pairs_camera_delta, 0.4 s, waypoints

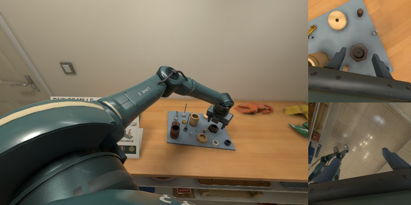R 636 293 -79, 0 80 60, 68 44 -58, 110. L 360 123 653, 25 61 75, 68 44 -58, 66. Base. Head 47 37. Camera 1441, 0 -80 -60

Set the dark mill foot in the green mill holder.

L: position x=+0 y=+27 z=+21 | base forward=+0 left=+0 turn_left=+0.0 | head pan=-0.1 tilt=+0.0
